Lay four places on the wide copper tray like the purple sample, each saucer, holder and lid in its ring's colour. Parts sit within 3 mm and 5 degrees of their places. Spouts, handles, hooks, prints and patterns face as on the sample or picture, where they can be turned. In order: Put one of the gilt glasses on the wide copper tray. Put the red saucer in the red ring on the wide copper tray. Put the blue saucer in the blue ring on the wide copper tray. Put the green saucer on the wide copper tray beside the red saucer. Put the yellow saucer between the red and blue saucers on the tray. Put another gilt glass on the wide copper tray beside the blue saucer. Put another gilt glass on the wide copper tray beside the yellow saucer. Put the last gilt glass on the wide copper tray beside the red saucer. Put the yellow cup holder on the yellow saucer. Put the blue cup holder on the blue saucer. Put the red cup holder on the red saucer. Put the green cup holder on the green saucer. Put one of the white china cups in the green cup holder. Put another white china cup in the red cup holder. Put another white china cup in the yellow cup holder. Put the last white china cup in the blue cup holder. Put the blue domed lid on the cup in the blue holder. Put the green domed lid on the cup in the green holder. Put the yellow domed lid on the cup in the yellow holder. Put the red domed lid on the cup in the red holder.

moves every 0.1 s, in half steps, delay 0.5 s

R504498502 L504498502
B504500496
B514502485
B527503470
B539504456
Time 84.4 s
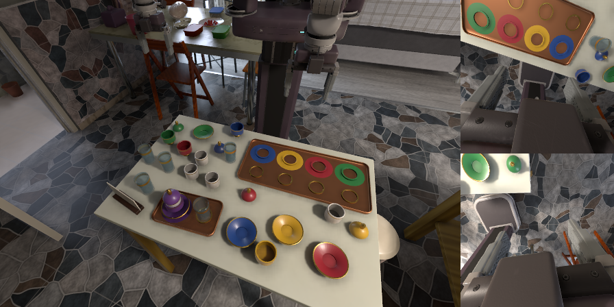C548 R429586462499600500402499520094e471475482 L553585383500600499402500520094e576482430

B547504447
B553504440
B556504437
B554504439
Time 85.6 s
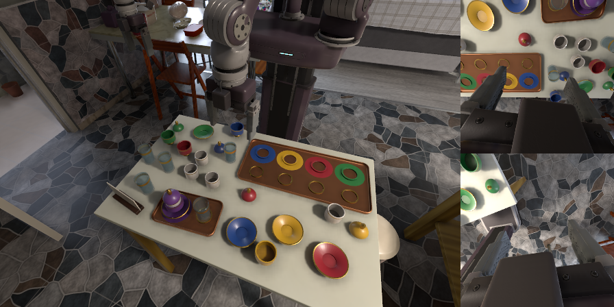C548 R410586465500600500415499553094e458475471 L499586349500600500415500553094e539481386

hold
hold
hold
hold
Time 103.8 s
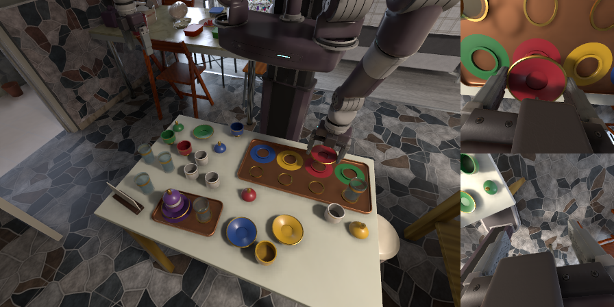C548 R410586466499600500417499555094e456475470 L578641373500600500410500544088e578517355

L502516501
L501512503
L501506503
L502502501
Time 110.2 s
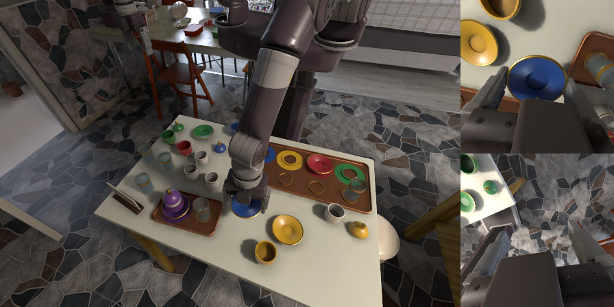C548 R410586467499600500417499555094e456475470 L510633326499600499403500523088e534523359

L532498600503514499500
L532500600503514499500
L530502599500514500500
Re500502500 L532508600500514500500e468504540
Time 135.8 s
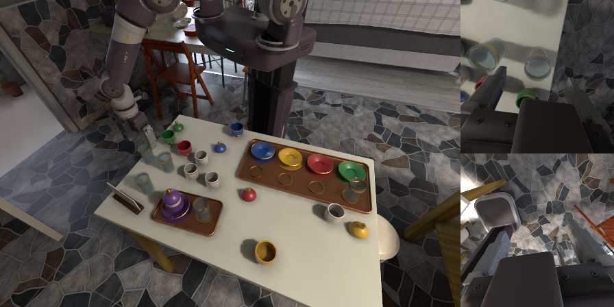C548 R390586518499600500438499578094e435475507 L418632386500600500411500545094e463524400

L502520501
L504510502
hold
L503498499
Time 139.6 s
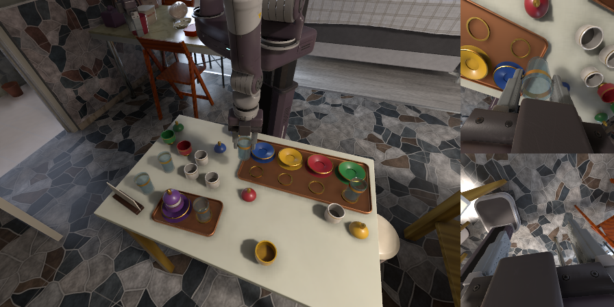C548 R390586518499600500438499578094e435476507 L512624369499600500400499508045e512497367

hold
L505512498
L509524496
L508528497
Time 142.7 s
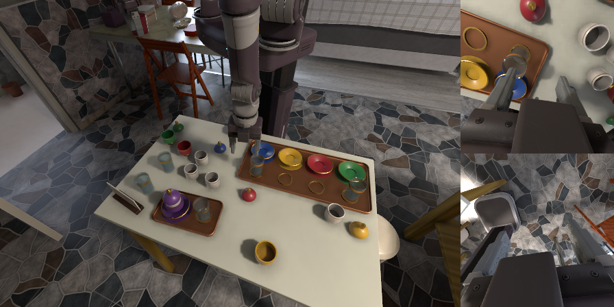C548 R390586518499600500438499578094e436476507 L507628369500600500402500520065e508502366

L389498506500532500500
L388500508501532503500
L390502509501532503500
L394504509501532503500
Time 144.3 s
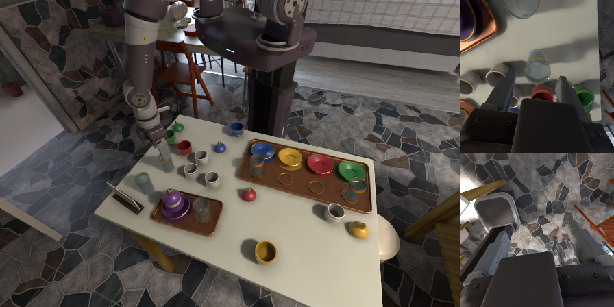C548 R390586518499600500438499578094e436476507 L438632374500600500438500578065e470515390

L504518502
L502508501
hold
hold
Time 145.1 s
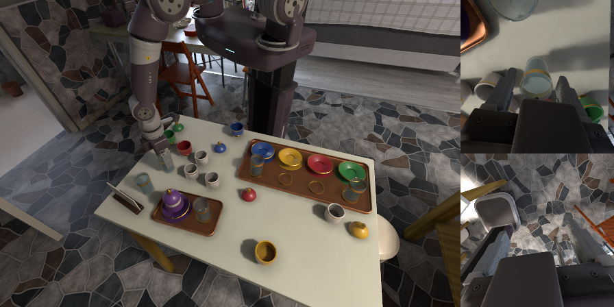C548 R390586518499600500438499578094e436476507 L438643374500600500438500578065e468525389

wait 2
L504476500500496500500
L507452499500492500500
L522430496500482500500
L543416495500474500500
L569424493500472500500
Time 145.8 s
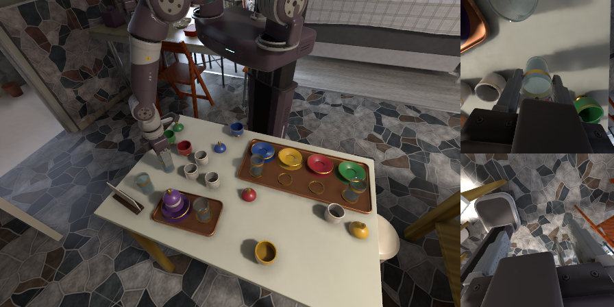C548 R390586518499600500438499578094e436476507 L438643374500600500438500578046e468525389

L588444486501472498500
L602462485501470498500
L607478485501468498500
L608488486499470497500
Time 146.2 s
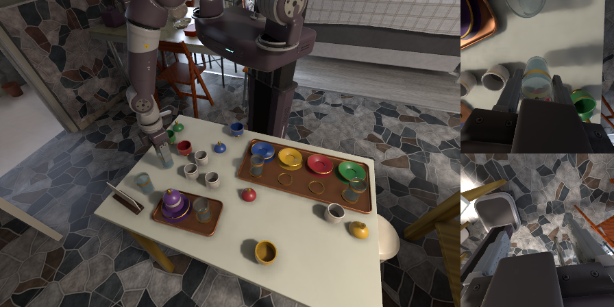C548 R390586518499600500438499578094e436476507 L439636374500600500434500575046e470516389

L610494487499470497500
L613496486501468498500
L610494487501470498500
L610494487500470500500
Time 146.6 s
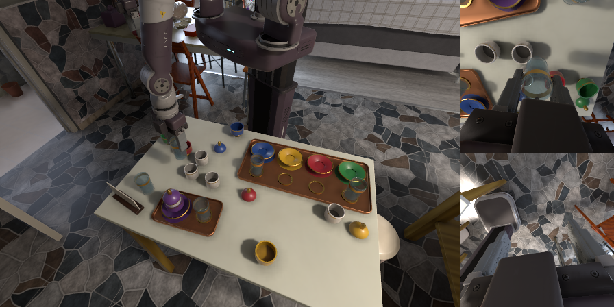C548 R390586518499600500438499578094e436476507 L457621371499600500418499557046e481500386

L610496487500470500500
Re500498500 L608496486500470500500e583496475
L608496486500470500500
L609498488500470500500
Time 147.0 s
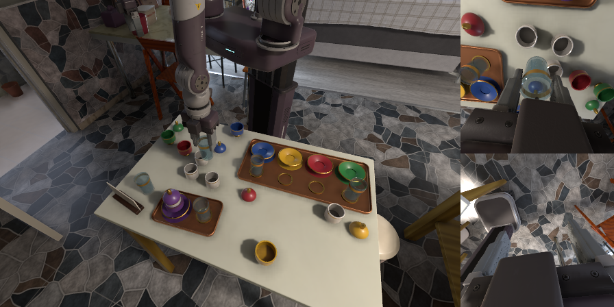C548 R390586518500600500438499578094e436476507 L481620368499600500407499537046e493495379

L607500488500470500500
L607506488501470498500
L602514485501470498500
L591534488500470500500
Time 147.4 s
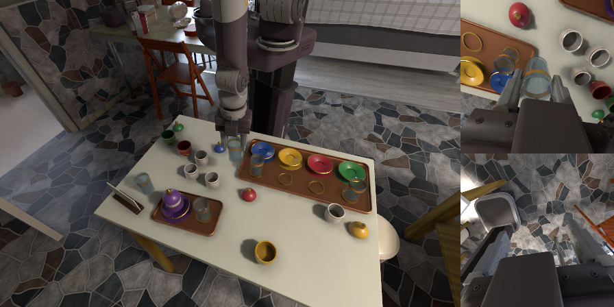C548 R390586518499600500438499578094e435476507 L504619364500600499401500515046e509493373

L576552492500472500500
L547554495498478499500
L521544498498484499500
L507526499
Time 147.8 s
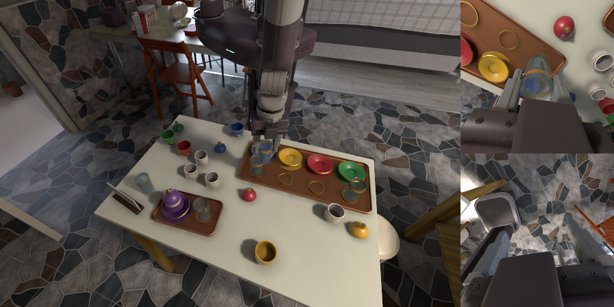C548 R390586518499600500438499578094e435476507 L528619361500600500400500492046e529493368

L502508501500496500500
hold
hold
L504512500
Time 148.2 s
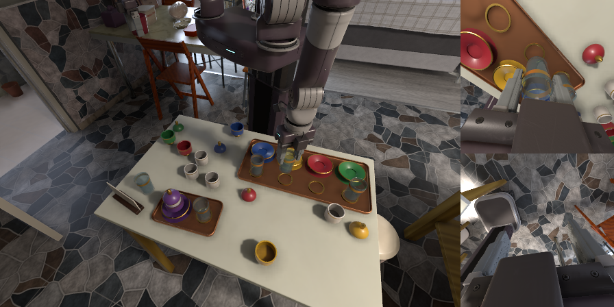C548 R390585518499600500438499578094e435476507 L545629359500600500404500472046e544502362

L507526499
L504530500
L502526501
L501520503
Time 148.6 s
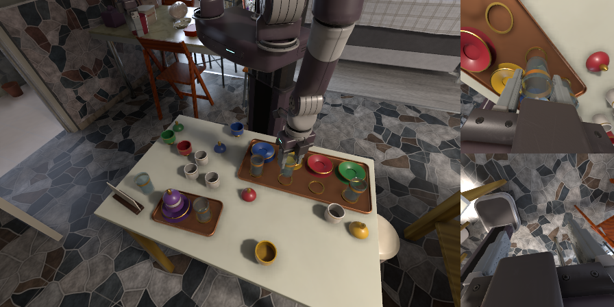C548 R390586518499600500438499578094e435476507 L545632359500600500405500468046e545506361

L502516501
L500514500
L499512502
hold
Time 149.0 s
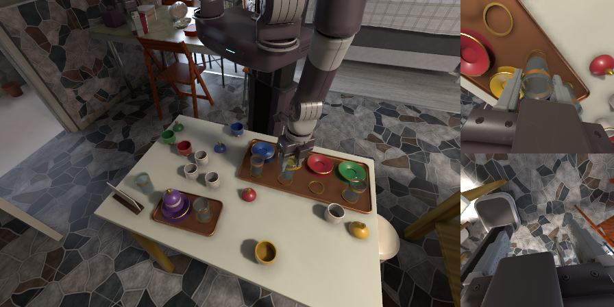C548 R390586518499600500438499578094e435476507 L546637359500600500405500468046e546510359

hold
hold
hold
hold
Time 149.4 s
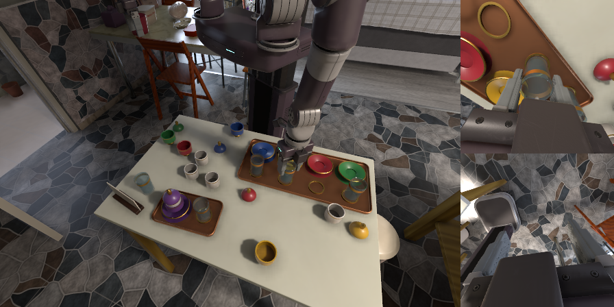C548 R390586518499600500438499578094e435476507 L546641359500600500405500468046e547515357

hold
hold
L501500503500500500519
hold
hold
L500498500
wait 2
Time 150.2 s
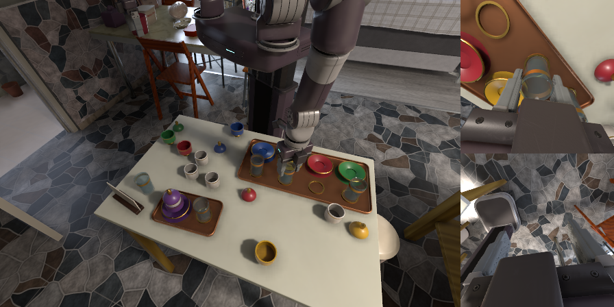C548 R390586518499600500438499578094e435476507 L546642359500600500405500468046e547516357

hold
L501478503
L497454501500502500500
L483436498500510500500
L462430499500518500500
L435444496500522500500
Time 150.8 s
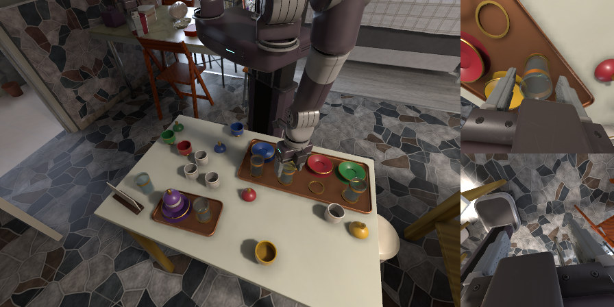C548 R390586518499600500438499578094e435476507 L546642359500600500405500468065e546516357

L412466493500526500500
Re500500500 L401484492500528500500e407486497
L398494493500528500500e405494496
L398500493502526501500
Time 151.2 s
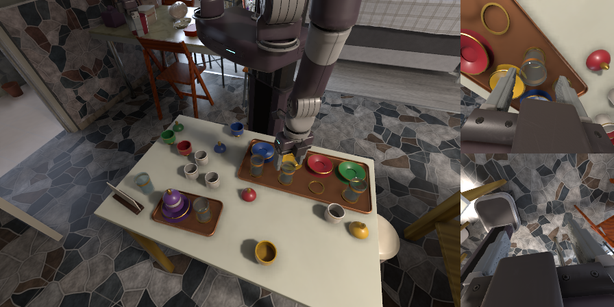C548 R390586518499600500438499578094e435476507 L543632359500600500404500473065e544507360

L399502491502526501500
L398502493499528502500
L397502490497528501500
L397502490500528500500
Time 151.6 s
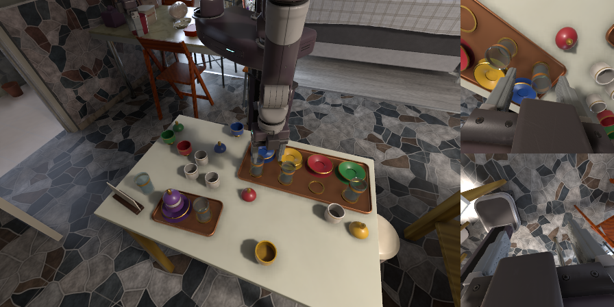C548 R390586518499600500438499578094e436476507 L526625358500600499401500490065e527499363

L396504492500528500500
L395504494501526503500
L394504493501526503500
L395504494501528503500
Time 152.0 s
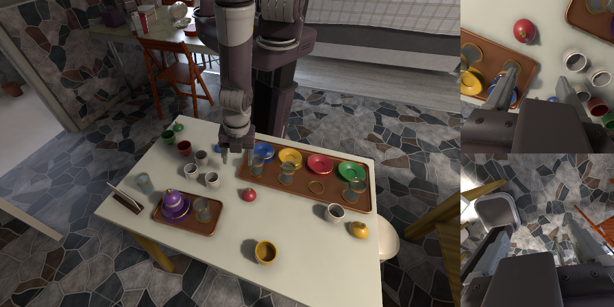C548 R390586518499600501438499578094e435476507 L501626356500600500401500512065e508500365

L396504492499528502500
L396502492499528502500
L395502494501526503500
L395504494501526503500
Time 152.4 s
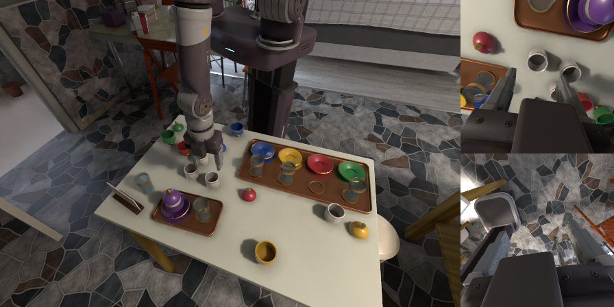C548 R390586518499600500438499578094e435476507 L478626354501600500405501532065e494503371

L396508492501528503500
L401510492499526502500
L409512494498524504500
L430516496500520504500
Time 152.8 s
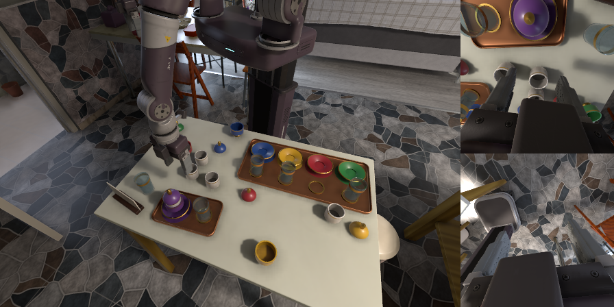C548 R390586518499600500438499578094e435476507 L455627353501600500414501551065e483509375

L456520498501514503500
L479514498
L494504499499502502500
L502498501
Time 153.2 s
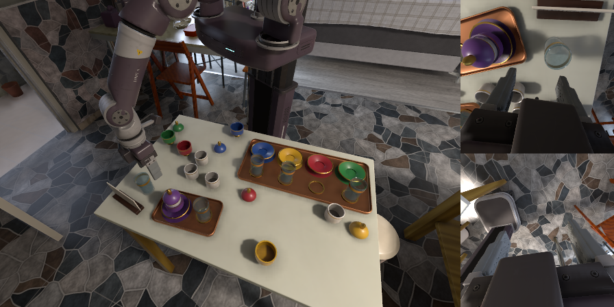C548 R390586518499600500438499578094e435476507 L433629351501600500425501566065e473521379

hold
L503502499
L503518499
L503534499
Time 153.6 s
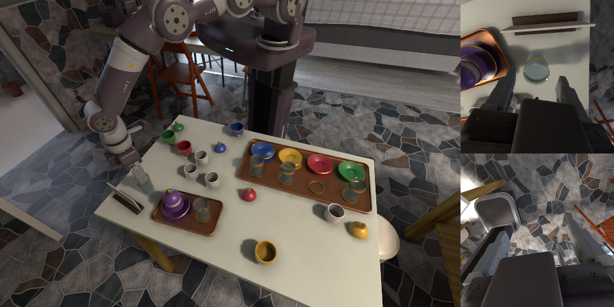C548 R390586518499600500438499578094e435476507 L424632351500600500431500572065e470532380

L503538499
L503532499
L504524500
L504518500
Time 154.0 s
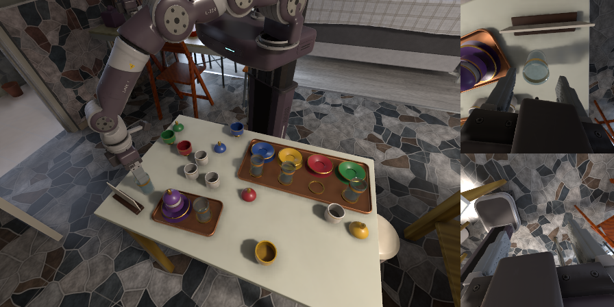C548 R390586518499600500438499578094e435476507 L424633351500600500431500573065e470532380

L503510499
L502502501
hold
hold
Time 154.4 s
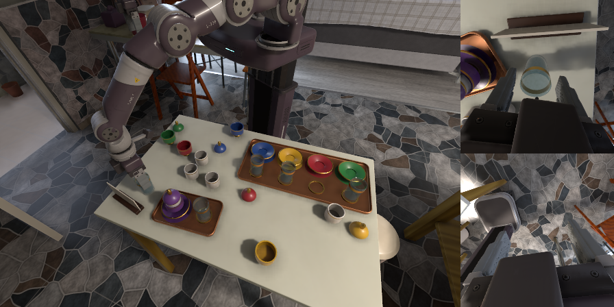C548 R390586518499600500438499578094e435476507 L424641351500600500431500573065e470539380

hold
hold
L504498497
L505498498
hold
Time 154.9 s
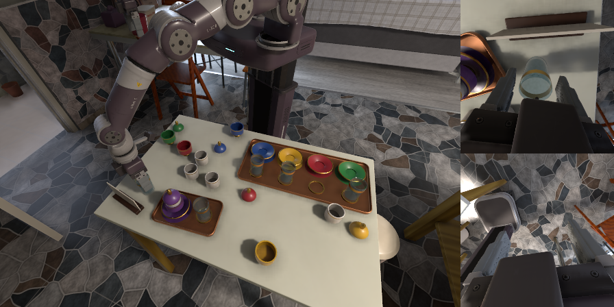C548 R390586518499600500438499578094e435476507 L424643351500600500431500573065e470542380

hold
hold
L503498499500500500471
hold
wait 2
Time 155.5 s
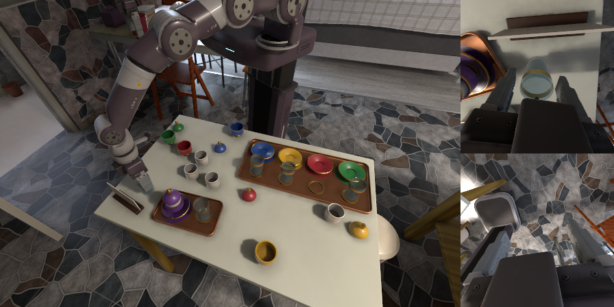C548 R390586518499600500438499578094e435476507 L425643350500600500431500573065e470542380

hold
hold
L504476502500496500500
L508450502500492500500
L524428501500486500500
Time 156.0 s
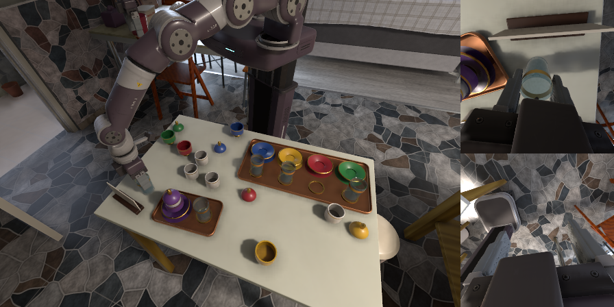C548 R390586518499600500438499578094e435476507 L425643350500600500431500573046e470542380

L546416499500478500500
L570424500500474500500
L591444502501474498500
L606464500501474498500
L610478500501472498500
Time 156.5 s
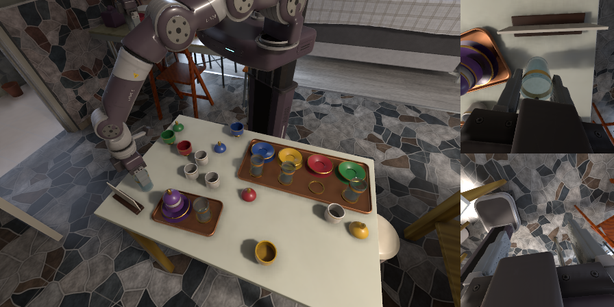C548 R390586518499600500438499578094e435476507 L426636351500600500428500570046e470536380

L610488500501472498500
L612494501501472498500
L614496502501474498500
L614496502501474498500
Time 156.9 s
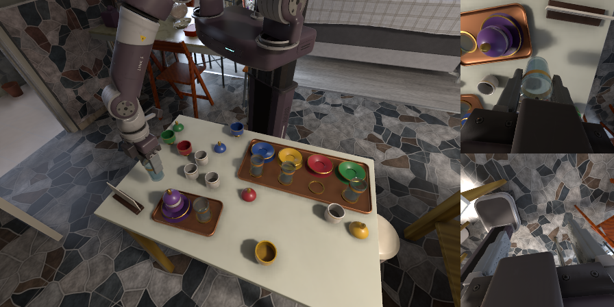C548 R390586518499600500438499578094e435476507 L442622350499600499416500555046e476514379

L612494501501472498500
L612494501501472498500
L612496501501474498500
L612496501501474498500
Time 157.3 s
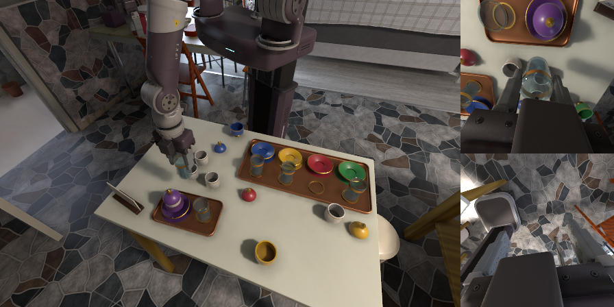C548 R390586518499600500438499578094e435476507 L465620350499600499407500536046e487503375

L610496500500472500500
L611496503498472499500
L611496503499474497500
L609496502501474498500
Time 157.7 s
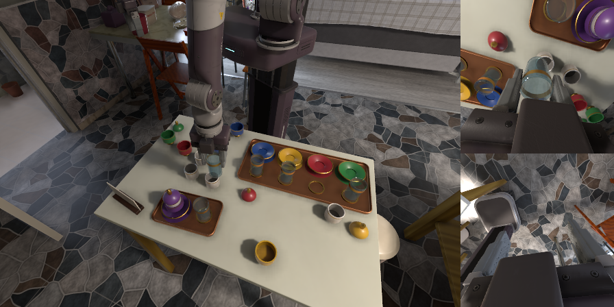C548 R390586518499600500438499578094e435476507 L490619350499600500401499516046e500497370

L612496501501472498500
L612496501500472500500
L610496500500474500500
L610498500501474498500
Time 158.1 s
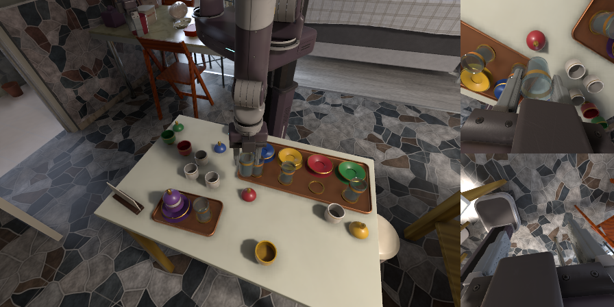C548 R390586518499600500438499578094e435476507 L513619350499600499400499496046e516494366

L611508503501472498500
L606518503501472498500
L597536500498474499500
L579550500498476499500
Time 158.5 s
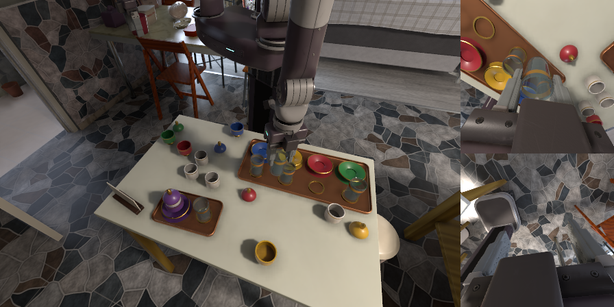C548 R390586518499600500438499578094e435476507 L535618350499600500402499478046e535493364

L551552501501480498500
L524546501501486498500
L506526501
hold
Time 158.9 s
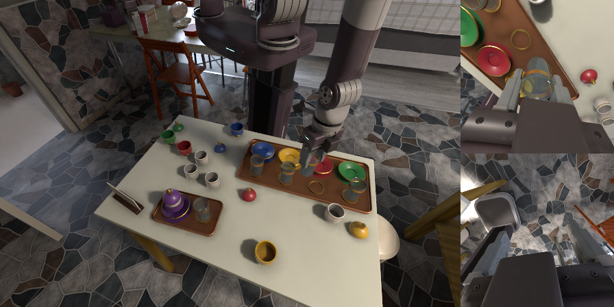C548 R390586518499600500438499578094e435476507 L561621350499600500410499456046e554495365

hold
hold
hold
hold
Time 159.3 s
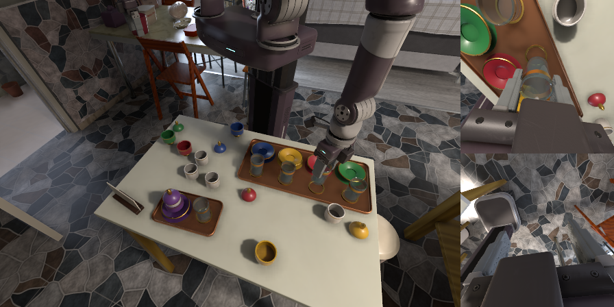C548 R390585518499600500438499578094e435476507 L570632350500600501416500445046e564506362

L500500500
hold
hold
L499498502
hold
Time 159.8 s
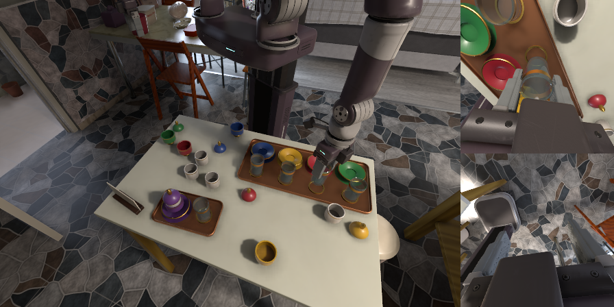C548 R390586518499600500438499578094e435476507 L570632351500600500416500445046e564507362

hold
L506512501
L512526499
L509528500
L504524502
L500522500
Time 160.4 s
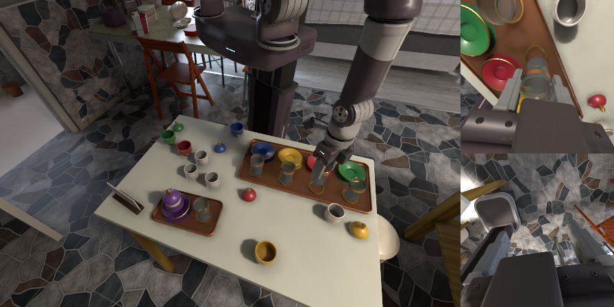C548 R390586518499600500438499578094e435476507 L570632351500600500416500445046e564507362

L499518502
L500512500
Re500498500 L499510502e497512505
L499506502e497506505
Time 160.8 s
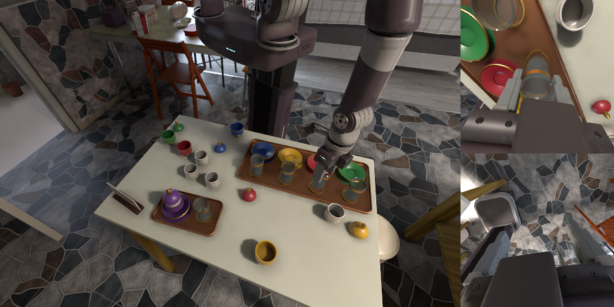C548 R390585518499600500438499578094e435476507 L572638350500600500416500445046e566511361

Le499502502
hold
hold
L500500500500500500528
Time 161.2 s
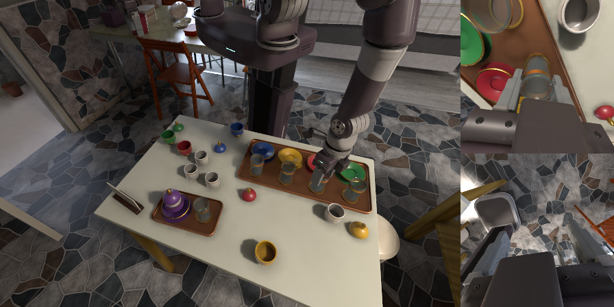C548 R390586518499600500438499578094e435476507 L571642350500600500416500445046e567516360

hold
hold
hold
hold
hold
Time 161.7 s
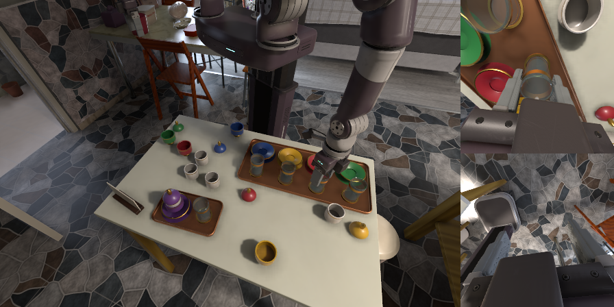C548 R390586518499600500438499578094e435476507 L571642350500600500416500445046e566517361

L502478501
L498456499
L487442486500506500500
L473438470500512500500
L454458449500516500500
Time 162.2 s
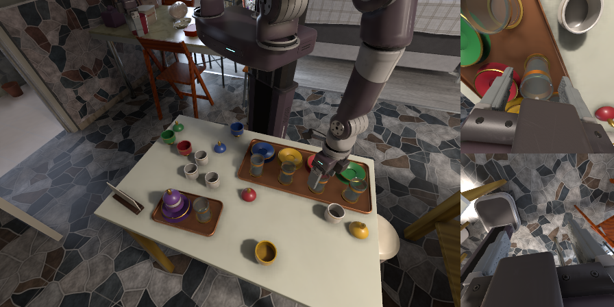C548 R390586518499600500438499578094e435476507 L571642350500600500416500445074e566517361

L440484433500518500500
L434500426502520501500
L433504425501520503500
L431506424499520502500
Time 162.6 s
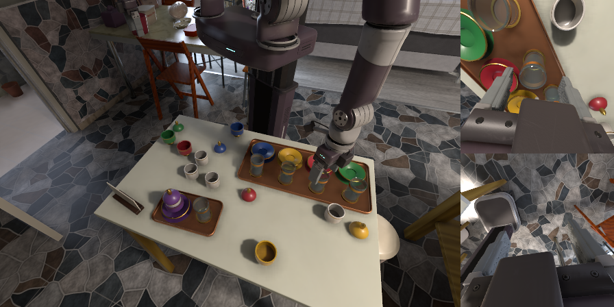C548 R390585518499600500438499578094e435476507 L570633348500600500415500448074e564509362

L431506424497520501500
L434506426499520502500
L433506425499520502500
L433506425499518502500
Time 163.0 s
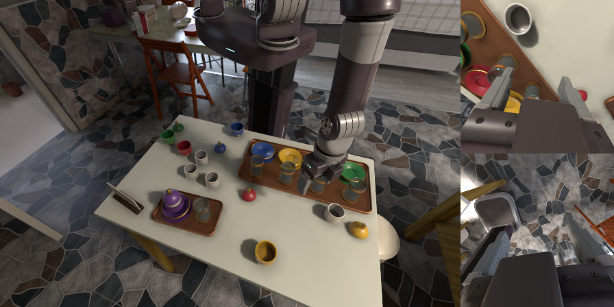C548 R390586518499600500438499578094e435476507 L556629334501600501408501460074e552506358

L433506425499518502500
L435510429497518501500
L442514437497518501500
L458520454499514502500
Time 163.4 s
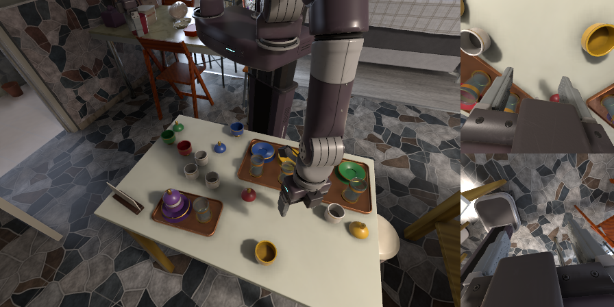C548 R390586518499600500438499578094e435476507 L541630317500600501403500474074e541512352

L474522471499510502500
L488514487
hold
L500498500
